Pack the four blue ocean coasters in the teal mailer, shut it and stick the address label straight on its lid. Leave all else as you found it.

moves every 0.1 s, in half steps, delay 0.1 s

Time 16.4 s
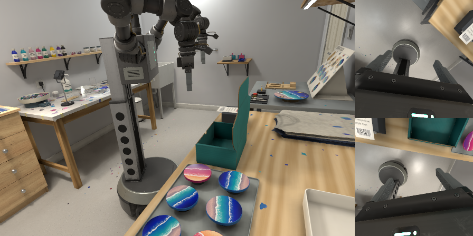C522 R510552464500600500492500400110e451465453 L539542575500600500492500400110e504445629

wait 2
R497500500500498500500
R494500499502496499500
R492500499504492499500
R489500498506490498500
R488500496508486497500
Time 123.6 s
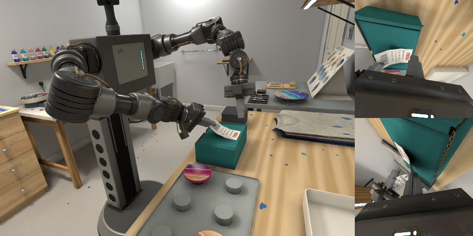C522 R531586435584547528446579529000e437530366 L555582432497592461587483453000e545501517

R498514501 L463538458
L475536471
L489532488
R500500503 L495526496
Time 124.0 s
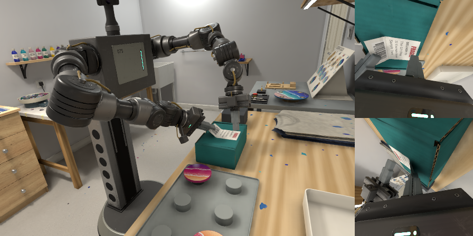C522 R530589435584547528446579529000e437531367 L548589424497592460587483454000e541506511

L500516500
hold
hold
R501498502500500500509 L501504502
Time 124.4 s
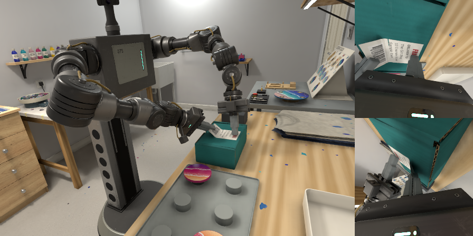C522 R530589435584547528446579529000e438531367 L548592424497591460587483454000e541508510

L501506502
L503508500498498501500
R497498502
R492492506
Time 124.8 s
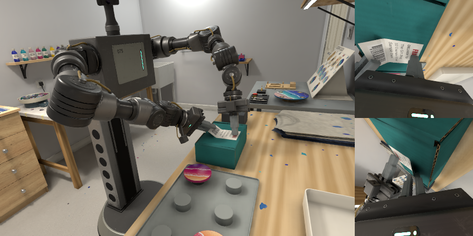C522 R530589436584547528446579529009e438531367 L548592424497591459587483454000e542508511

R483486507 L501506502
R475476513 L501496502502500499500
R466470511500500500540 L498488504
R460464499500500500540 L478482513
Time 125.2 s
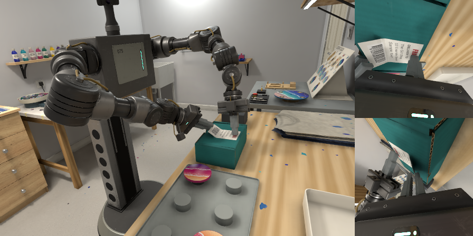C522 R526585438584547528446579529009e435529365 L548591424497591459587483454000e542507511

R455462478500500500540 L458484524
R449458448500500500529 L454498525
R446456426e399450468 L462510519
R447458417e390452472 L480518509
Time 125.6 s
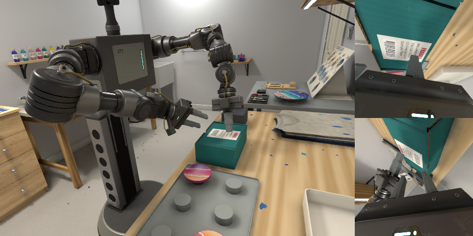C522 R517578432584547528446579529050e421522360 L541590428497591459587482455000e544505515

R451462422e394462481 L491520504
R463470440e417474490 L498514501
R476480463e449480494
R489492481e473492497 L498498501
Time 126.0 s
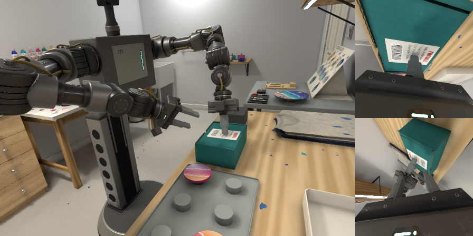C522 R509571418584547528446579529050e405516358 L539592428498591459587482455000e544507515

Re490500500 L495488503
L478484513
L462484522
L457498525
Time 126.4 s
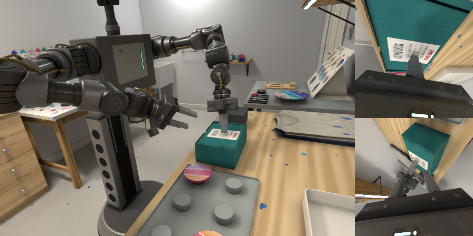C522 R508570416584547528446579529050e404516357 L537590430497591459587483454000e545505517

L467508519
L481520511
L492522503
L498516501
